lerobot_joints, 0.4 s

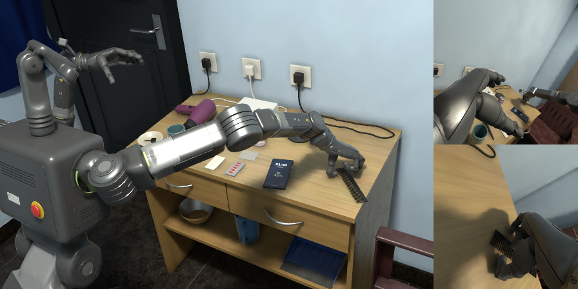R joints -63 139 25 50 94 -44 62, 633 -601 1, -15 -15 -98, 66 -75 2, 30, tips 16 16 107, 16 78 107, 6 43 74, -10 40 66, -22 39 60. L joints 59 23 -3 122 -98 77 -122, 454 71 346, -15 -93 -34, -92 26 -30, 96, tips 15 12 123, 21 -106 124, 4 -106 125, -13 -107 122, -28 -104 102. Torso joints 158. Camera -454 -960 915, 65 51 -56, 54 -83 -12
{"right_j1.pos": -62.5, "right_j2.pos": 138.7, "right_j3.pos": 24.8, "right_j4.pos": 49.9, "right_j5.pos": 94.1, "right_j6.pos": -44.4, "right_j7.pos": 61.8, "right_grip.pos": 31, "right_thumb_x.pos": 15.5, "right_thumb_y.pos": 15.8, "right_thumb_z.pos": 107.4, "right_index_x.pos": 16.0, "right_index_y.pos": 78.1, "right_index_z.pos": 107.2, "right_middle_x.pos": 6.1, "right_middle_y.pos": 43.4, "right_middle_z.pos": 74.5, "right_ring_x.pos": -10.1, "right_ring_y.pos": 40.2, "right_ring_z.pos": 66.2, "right_little_x.pos": -21.5, "right_little_y.pos": 38.9, "right_little_z.pos": 59.9, "left_j1.pos": 59.3, "left_j2.pos": 23.3, "left_j3.pos": -2.6, "left_j4.pos": 122.0, "left_j5.pos": -98.2, "left_j6.pos": 76.7, "left_j7.pos": -122.2, "left_grip.pos": 100, "left_thumb_x.pos": 15.0, "left_thumb_y.pos": 11.9, "left_thumb_z.pos": 123.1, "left_index_x.pos": 21.1, "left_index_y.pos": -105.6, "left_index_z.pos": 124.2, "left_middle_x.pos": 3.9, "left_middle_y.pos": -106.2, "left_middle_z.pos": 125.3, "left_ring_x.pos": -12.6, "left_ring_y.pos": -106.9, "left_ring_z.pos": 121.5, "left_little_x.pos": -28.2, "left_little_y.pos": -104.4, "left_little_z.pos": 102.2, "t1.pos": 157.7}

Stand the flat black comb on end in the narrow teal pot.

{"right_j1.pos": -63.7, "right_j2.pos": 139.0, "right_j3.pos": 25.0, "right_j4.pos": 49.1, "right_j5.pos": 94.3, "right_j6.pos": -43.9, "right_j7.pos": 61.8, "right_grip.pos": 31, "right_thumb_x.pos": 15.6, "right_thumb_y.pos": 15.8, "right_thumb_z.pos": 107.3, "right_index_x.pos": 15.2, "right_index_y.pos": 78.1, "right_index_z.pos": 107.7, "right_middle_x.pos": 6.1, "right_middle_y.pos": 43.4, "right_middle_z.pos": 74.6, "right_ring_x.pos": -10.1, "right_ring_y.pos": 39.8, "right_ring_z.pos": 65.5, "right_little_x.pos": -21.3, "right_little_y.pos": 38.9, "right_little_z.pos": 59.9, "left_j1.pos": 59.3, "left_j2.pos": 23.3, "left_j3.pos": -2.7, "left_j4.pos": 121.9, "left_j5.pos": -98.2, "left_j6.pos": 76.7, "left_j7.pos": -122.2, "left_grip.pos": 100, "left_thumb_x.pos": 15.0, "left_thumb_y.pos": 11.9, "left_thumb_z.pos": 123.1, "left_index_x.pos": 21.1, "left_index_y.pos": -105.6, "left_index_z.pos": 124.3, "left_middle_x.pos": 4.0, "left_middle_y.pos": -106.2, "left_middle_z.pos": 125.3, "left_ring_x.pos": -12.6, "left_ring_y.pos": -106.9, "left_ring_z.pos": 121.5, "left_little_x.pos": -28.2, "left_little_y.pos": -104.4, "left_little_z.pos": 102.2, "t1.pos": 157.6}
